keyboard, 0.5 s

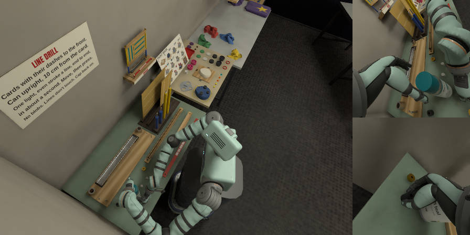R -62 1460 249, 0 100 0, -62 0 -78, 18, tips 13 22 105, 17 53 105, 3 52 106. L -143 1231 281, 1 100 0, 20 0 -98, 81, tips 13 8 104, 18 -87 105, 4 -87 106. Base. Camera 1481, 8 84 54, 100 -10 0

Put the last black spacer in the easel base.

R> x18 thumb 1 9 -3 index 0 -5 -2 middle 0 -4 -2
